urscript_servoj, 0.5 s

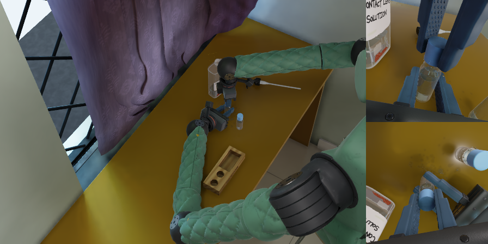R joints 51 29 -75 87 56 -83 -5, 774 -89 87, 1 0 -100, -87 49 -1, 22. L joints 31 21 -58 73 -66 33 -87, 775 -92 33, 22 -92 -31, -97 -23 0, 24. Torso joints 879. Base. Camera -255 763 1860, 49 -30 -82, -58 -81 -5
servoj([0.8973, 0.5121, -1.3095, 1.5246, 0.9821, -1.4481, -0.0880]) # right
rq_move(203) # right
servoj([0.5333, 0.3643, -1.0101, 1.2777, -1.1454, 0.5795, -1.5173]) # left
rq_move(200) # left
set_torso([0.879])
set_base([0.000, 0.000, 0.0000])

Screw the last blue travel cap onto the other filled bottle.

servoj([0.7679, 0.4698, -1.1138, 1.5217, 0.8618, -1.5474, 0.9566]) # right
rq_move(255) # right
servoj([0.5335, 0.3643, -1.0105, 1.2762, -1.1458, 0.5791, -1.5161]) # left
rq_move(255) # left
